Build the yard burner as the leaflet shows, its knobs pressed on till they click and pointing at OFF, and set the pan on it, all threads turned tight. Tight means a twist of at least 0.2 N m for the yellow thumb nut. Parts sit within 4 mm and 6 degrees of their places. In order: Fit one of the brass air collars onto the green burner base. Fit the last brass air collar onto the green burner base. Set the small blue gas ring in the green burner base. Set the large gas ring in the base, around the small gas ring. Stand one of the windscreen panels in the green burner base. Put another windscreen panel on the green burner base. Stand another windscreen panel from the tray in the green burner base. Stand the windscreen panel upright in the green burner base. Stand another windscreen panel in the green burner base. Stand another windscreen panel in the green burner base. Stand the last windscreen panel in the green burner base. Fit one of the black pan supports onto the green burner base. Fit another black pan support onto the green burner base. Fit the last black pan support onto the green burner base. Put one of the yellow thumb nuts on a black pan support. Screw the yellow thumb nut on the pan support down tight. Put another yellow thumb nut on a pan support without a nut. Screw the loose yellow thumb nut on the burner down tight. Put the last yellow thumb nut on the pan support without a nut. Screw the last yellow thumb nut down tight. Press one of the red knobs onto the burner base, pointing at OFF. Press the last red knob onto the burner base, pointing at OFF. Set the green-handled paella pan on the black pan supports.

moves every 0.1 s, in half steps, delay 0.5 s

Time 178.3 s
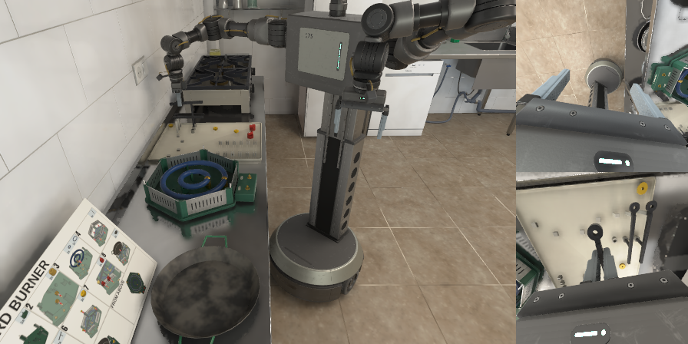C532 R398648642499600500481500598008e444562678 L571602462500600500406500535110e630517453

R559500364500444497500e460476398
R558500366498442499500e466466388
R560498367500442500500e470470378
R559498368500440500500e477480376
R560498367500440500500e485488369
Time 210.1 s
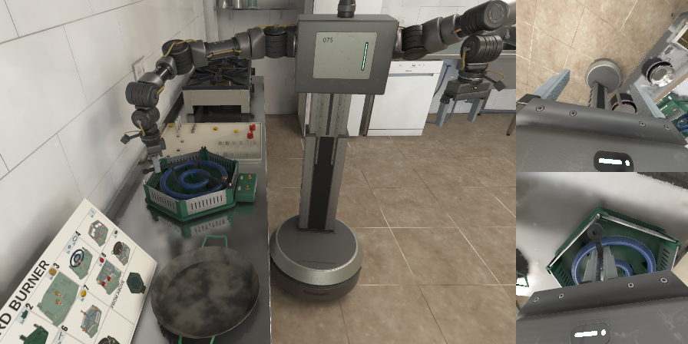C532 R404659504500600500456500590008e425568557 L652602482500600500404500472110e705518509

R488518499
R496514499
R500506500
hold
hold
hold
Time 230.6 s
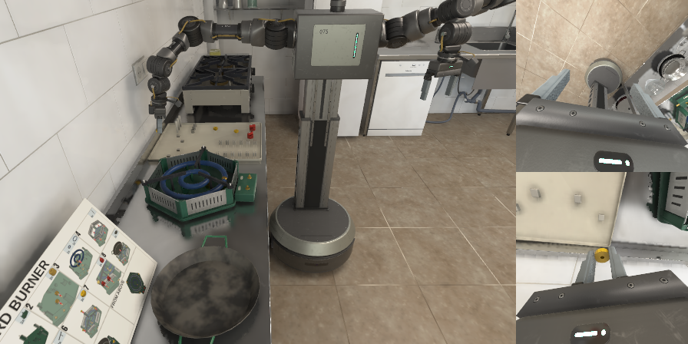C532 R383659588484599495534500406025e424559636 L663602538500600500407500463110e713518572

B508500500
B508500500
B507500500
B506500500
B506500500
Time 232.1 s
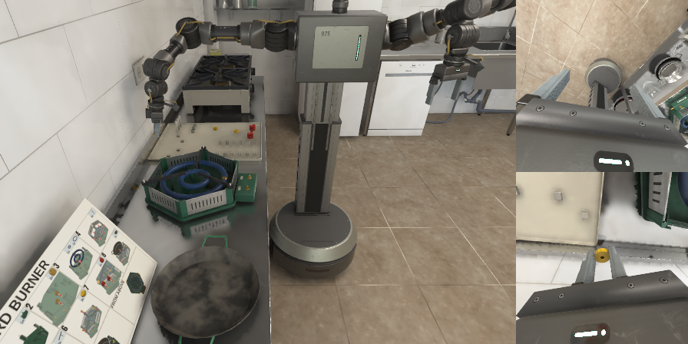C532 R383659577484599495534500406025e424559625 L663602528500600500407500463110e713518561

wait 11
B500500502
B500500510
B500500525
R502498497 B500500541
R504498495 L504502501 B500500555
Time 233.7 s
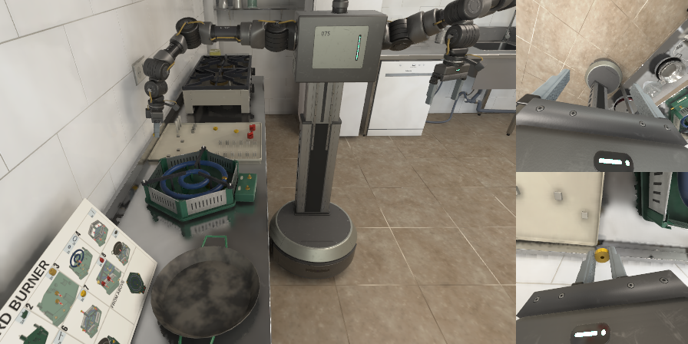C532 R383659577484599495534500406025e424559625 L663602528500600500407500463110e713518561

R503498500 L505500504 B502500570
R503498500 B506500584
L506504495 B502499579
R503500492 B499499572
B498499567
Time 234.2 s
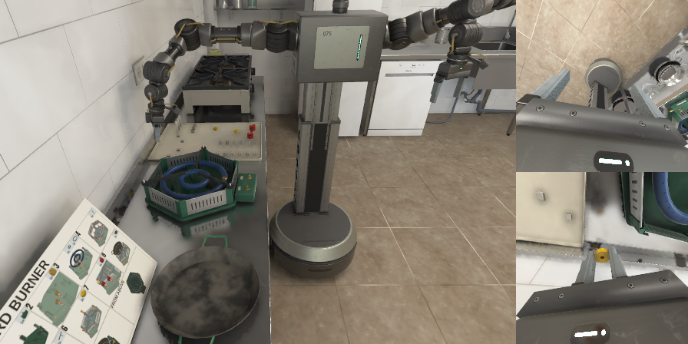C532 R387659564485599494540500409025e424559617 L670602534500600500410500457110e717518568

L494494511 B498499558
R494498508 B498499546
L497498498 B499500532
R498502499 B500500517
R497502500 L499502492 B502500502
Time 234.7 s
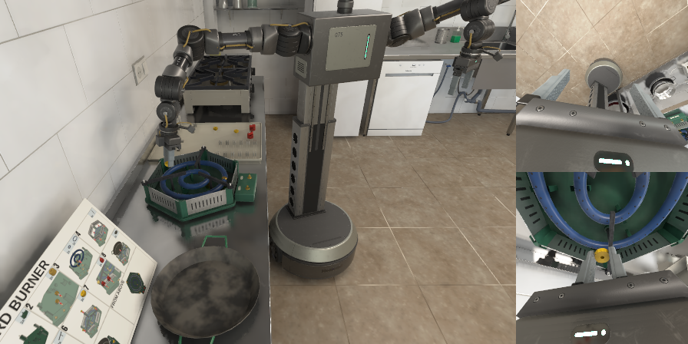C532 R415659510487599490564501423025e435559574 L695603560500600501425500434110e730518605

B508499490
B516499478
B524499470
R501504496 L502502491 B531499463
B539498454
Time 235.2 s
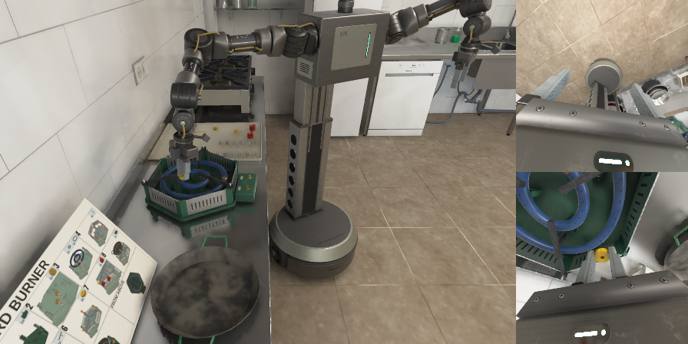C532 R431659491488599488573501432025e445559553 L703602576500600500434500425110e732518628

B545498445
R497500500 L498500496 B550497437
B554497431
R496502502 B558496425
B559496422
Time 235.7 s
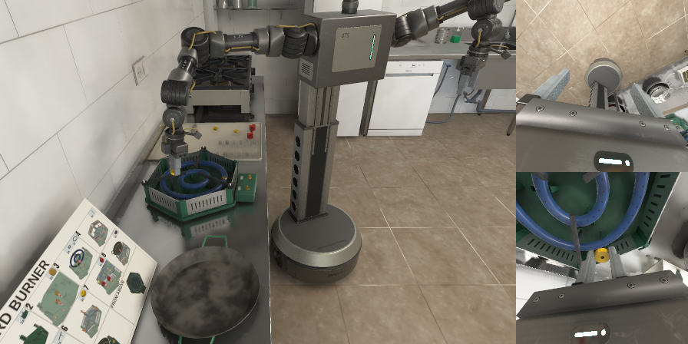C532 R420659500487599489565500424025e442559558 L700602553500600500426500433110e735518605

B561495419
B562495419
B562495421
B559495424
R499500502 B556495427
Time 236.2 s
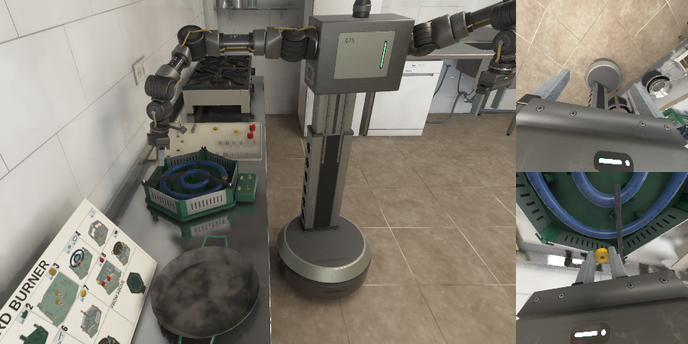C532 R401659519485599493544500410025e437559568 L685602498500600500412500453110e733518544

B553496432
B549496439
R500500500 B542497447
B536498455
B529498466
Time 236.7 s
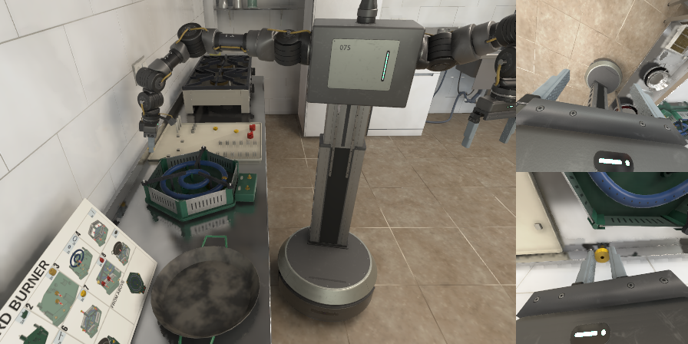C532 R386659547483599498515500401025e435559584 L651602442500600500402500482110e709518472

R502498501 L504498505 B522499475
B514499486
R504498498 L506498505 B506499495
hold
hold
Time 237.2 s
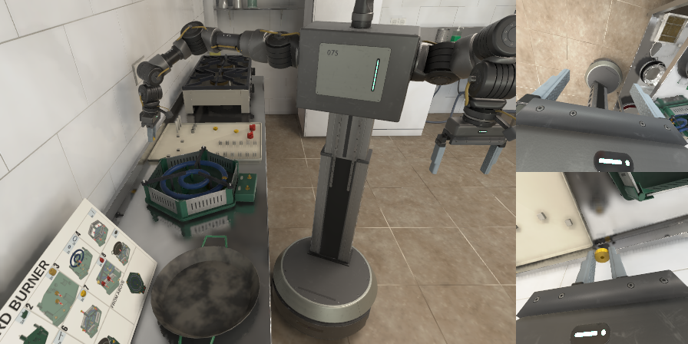C532 R380659569483599501494500400025e437559596 L617602411500600500400500503110e678518424

hold
hold
hold
R498500499
L503500500
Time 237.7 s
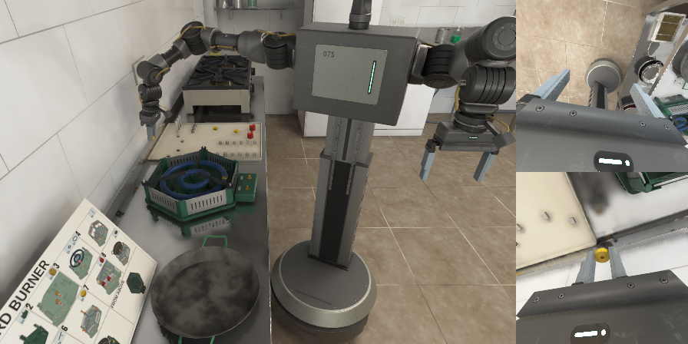C532 R379659571483599502490500400025e436559596 L611602406500600500400500507110e670518414

hold
hold
hold
R509500479 B500500500
R521500456500498500500
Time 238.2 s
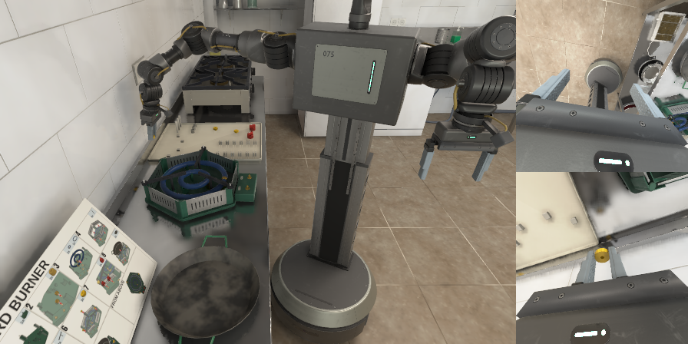C532 R379659572483599502490500401025e437559597 L610602406500600500400500507110e669518413

R533498432500486500500
R537498422500468500500
R532498429500438500500
R524498443500412500500
R519500456498398499500
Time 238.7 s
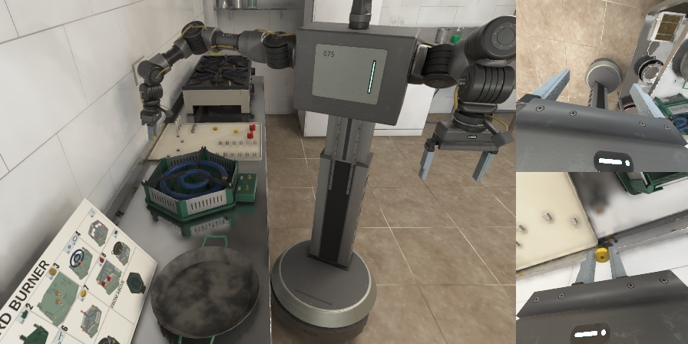C532 R380659570483599502490500401025e437559597 L610602406500600500400500507110e669518413

R516500459498396499500
R516500459500394500500
R518498461500392500500
R517498462500392500500
R515500464500394500500
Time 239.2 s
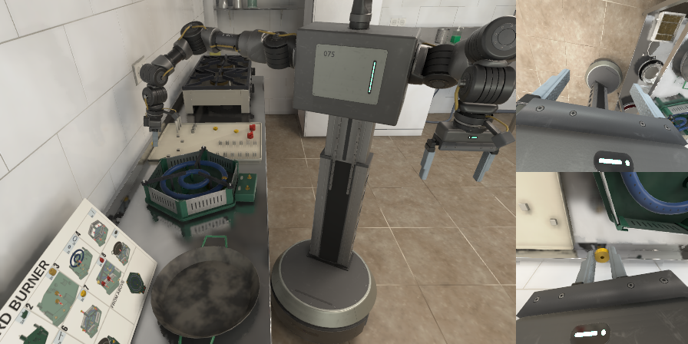C532 R388659555484599495535501406025e436559596 L610602405500600500400500507110e669518413

R514500465500394500500
R515500464500392500500
R514498465500392500500
R513500467500394500500
R512500469500394500500
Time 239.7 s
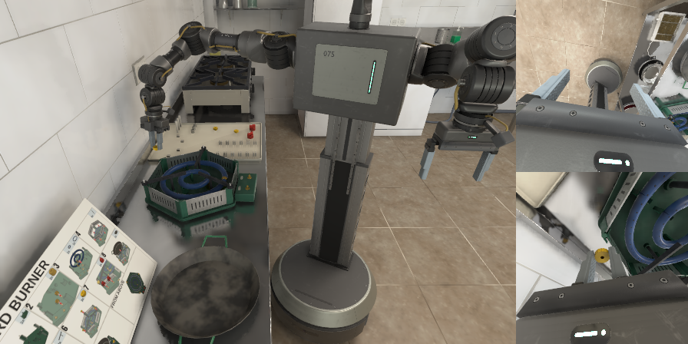C532 R392658545494599484595500469025e435559594 L610602406500600500400500507110e669518413

R512500469500392500500
R509500469502392501500
R508500471502392501500e482518441
R506498472500392500500e479510439
R504498472500392500500
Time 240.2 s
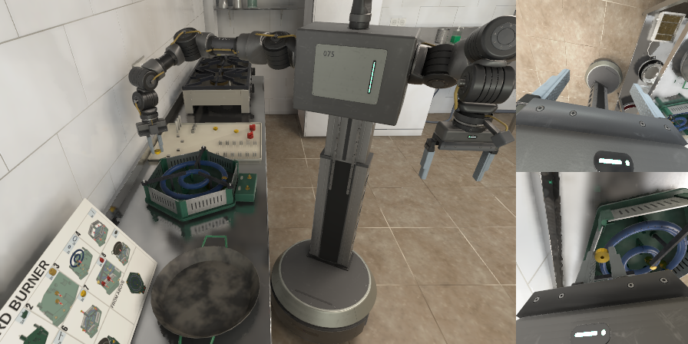C532 R395658537509599486584500555025e431563585 L610602406500600500400500507110e669518413

R501498473500394500500
R501500473502394501500e487486442
R500500474502394501500e487472445
R495498474500392500500e490466447
R493500477501392498500e495480454
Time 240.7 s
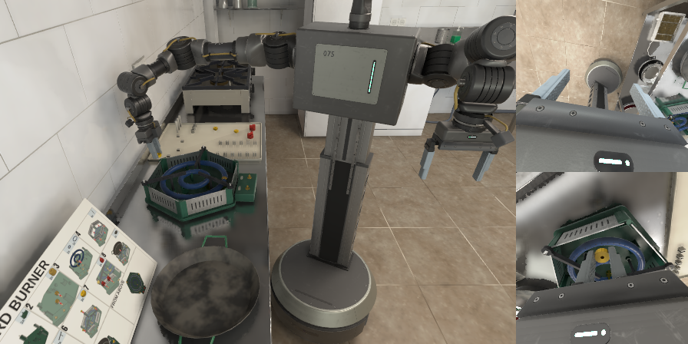C532 R397658530517599498508500600025e426568572 L610602406500600500400500507110e669518413

R493498477500392500500e496484466
R491500475500394500500
R490500474500392500500
R488502476500394500500
R488500473500396500500
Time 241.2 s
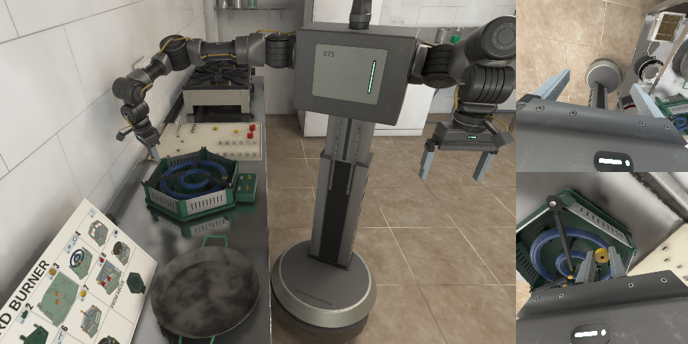C532 R397658523511599512427500568025e424565558 L610602406500600500400500507110e669518413

R489498469500404500500
R488498463500416500500
R484500455500440500500
R482502445500462500500
R483504447500482500500
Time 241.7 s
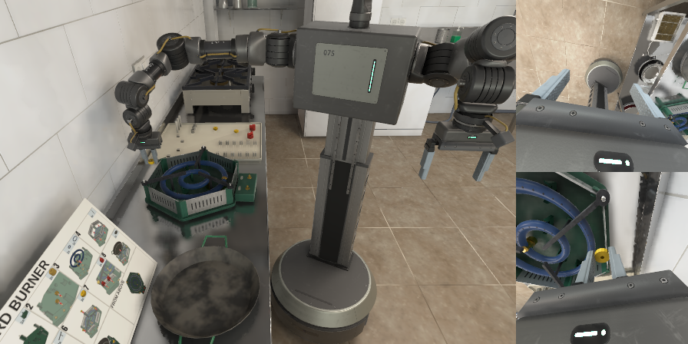C532 R394658517497599517401500485025e423562552 L610602406500600500400500507110e669518413

R489506456
R492506468
R495506481
R497506490
R498506496
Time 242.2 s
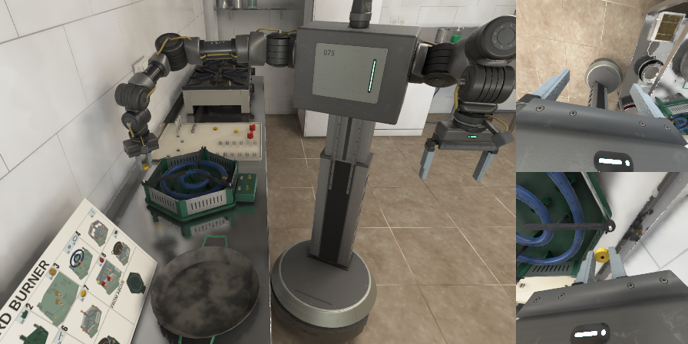C532 R391658506489599513423500436025e423562546 L610602406500600500400500507110e669518413

R500504497
R500504497
hold
hold
hold
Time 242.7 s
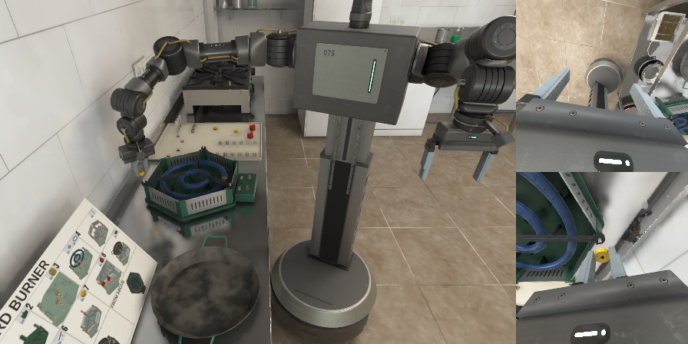C532 R389660500489599513424500435025e423563538 L610602406500600500400500507110e669518413

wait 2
R505508496
R511516496
R511518496
R507516498
hold
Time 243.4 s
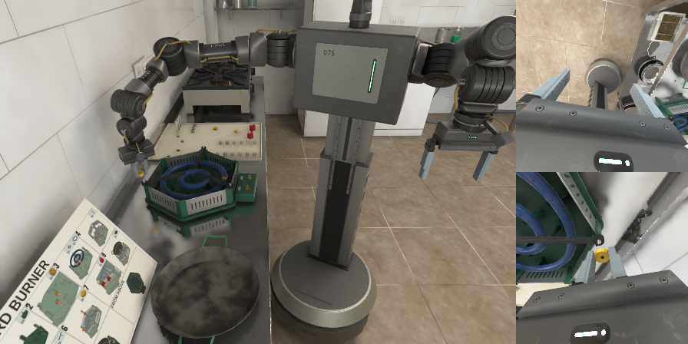C532 R389661500489599513424500435025e424563537 L610602406500600500400500507110e669518413

hold
hold
hold
R500502500
R500506500
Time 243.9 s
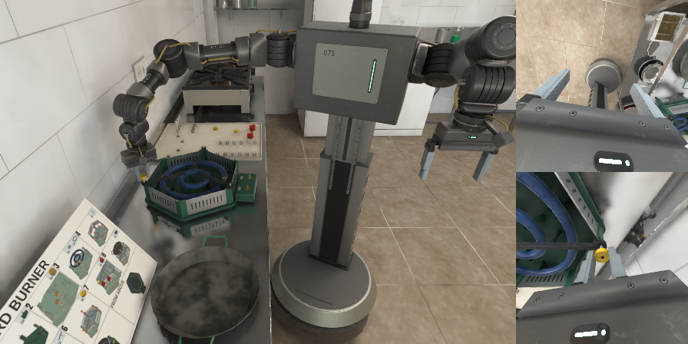C532 R391664499489599513424500435025e424565536 L610602406500600500400500507110e669518413

R500508500
R500508500
R500506500
R500506500
R500506500500498500500
R499506502
R499504502
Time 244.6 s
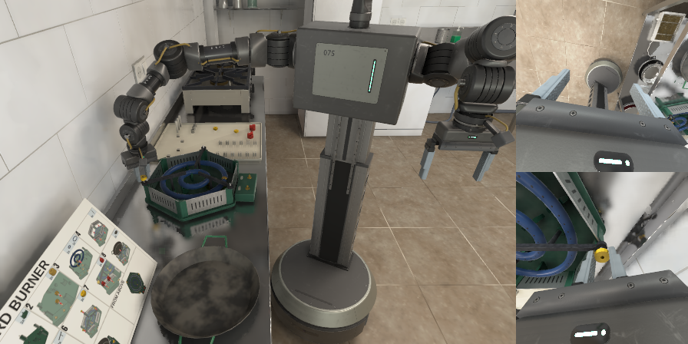C532 R391665499489599513424500435025e424566536 L610602406500600500400500507110e669518413

hold
hold
R500502500
hold
hold
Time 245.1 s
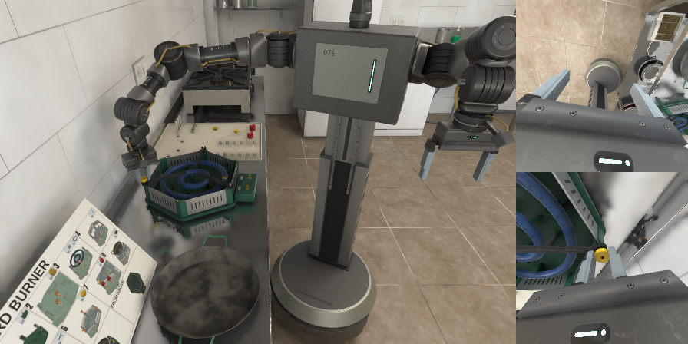C532 R391667499489599513425500434025e424566535 L610602406500600500400500507110e669518413

hold
R500500500
hold
hold
hold
R500500500500500500510
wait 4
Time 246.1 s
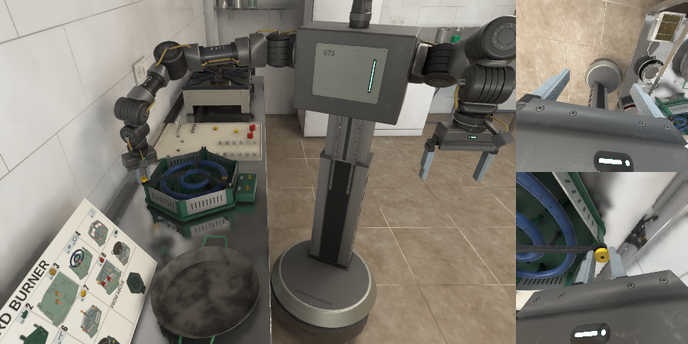C532 R391667499489599513425500434025e424566535 L610602406500600500400500507110e669518413

R500500500495500496500
R499502502490500490500
R498500503484500485500
R499500502479500484500
R500498500484500488500
hold
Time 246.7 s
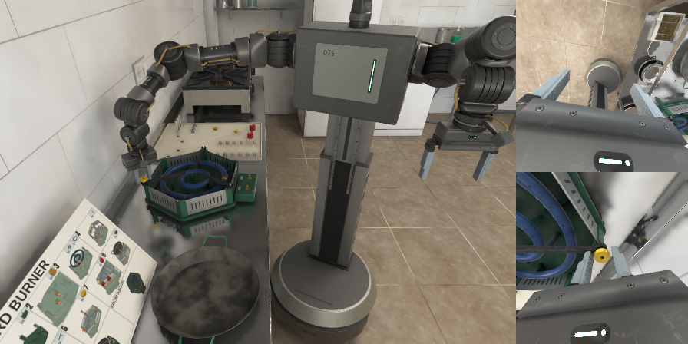C532 R391667499489599513425500434035e424566535 L610602406500600500400500507110e669518413

hold
R501500498500500500465
R500500500
hold
hold
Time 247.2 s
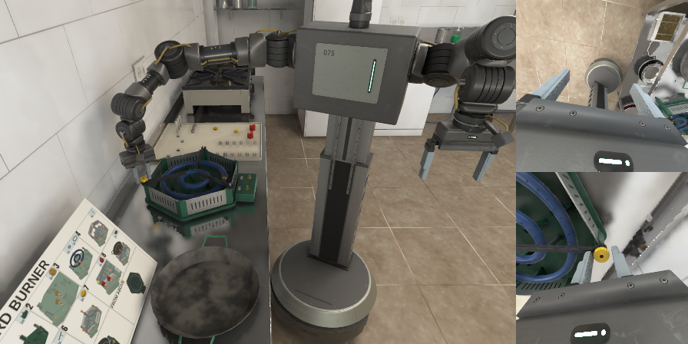C532 R390667499499600501425500434035e423567541 L610602406500600500400500507110e669518413

hold
hold
R499500502500550500500
R499500502500600500500
R499500502499630502500
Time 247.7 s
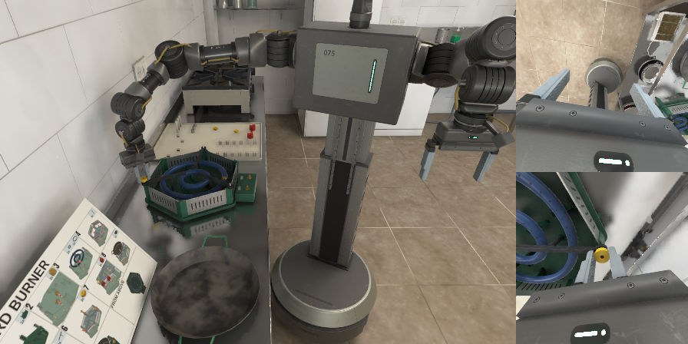C532 R391667499500600500425500434025e423567541 L610602406500600500400500507110e669518413

R499500502499634502500
R499500502500634500500
R502500501500634500500
R502500501502632501500
R502500501502634501500
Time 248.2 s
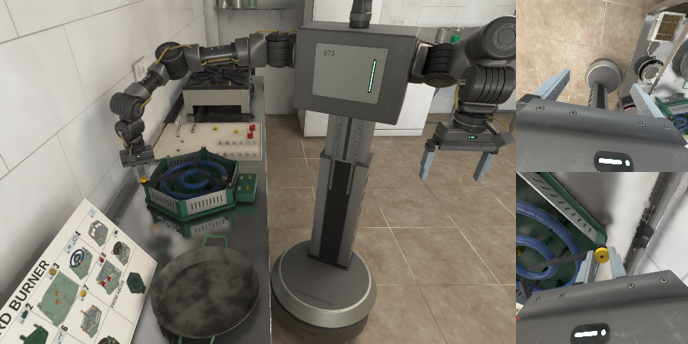C532 R391667499500600500405501470025e423568541 L610602405500600500400500507110e669518413

R502500501500634500500
R502500501500634500500e500508503
R503500500500634500500
R503500500500634500500
R503500500500634500500
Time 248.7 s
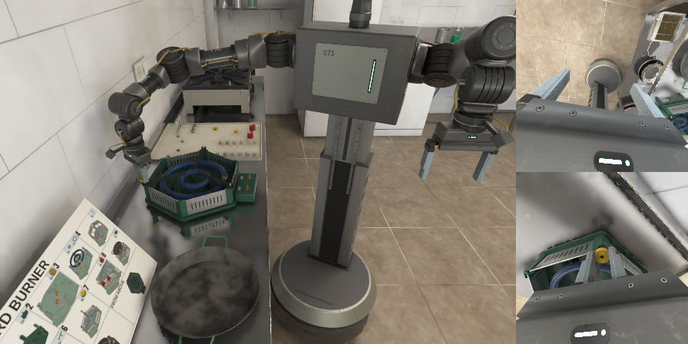C532 R390667499500600500431500572025e424572543 L610602406500600500400500507110e669518413

R503500500501634498500
R503500500501634498500
R501500498501632498500
R501500498501634498500
R501500498500634500500e499510494
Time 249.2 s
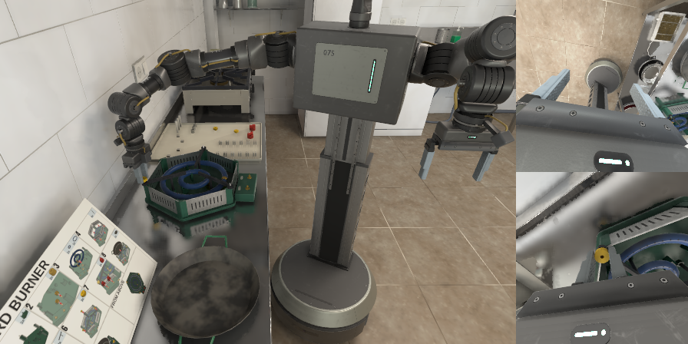C532 R390667499500600499536501593025e424575544 L610602406500600500400500507110e669518413

R501500498500634500500
R500500497500634500500
R500500497500636500500e501502496
R500500497498634499500
R500500497498634499500
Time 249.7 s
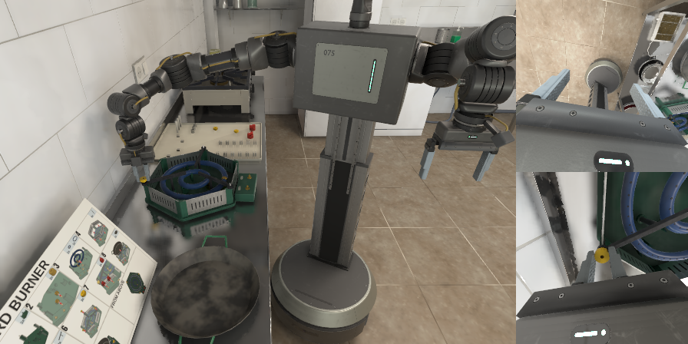C532 R390667500499600500600501508025e425578545 L610602406500600500400500507110e669518413

R498500499500626500500
R498500499499584502500
R498500499499536502500
hold
hold
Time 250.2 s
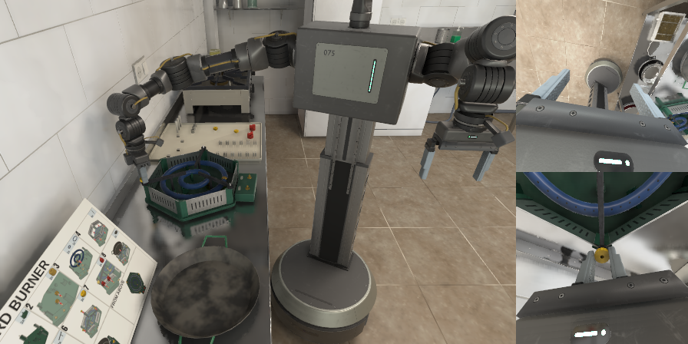C532 R391667499500600501551501414025e425580544 L610602406500600500400500507110e669518413

R498500499500500500510
hold
hold
hold
R502500501499492502500
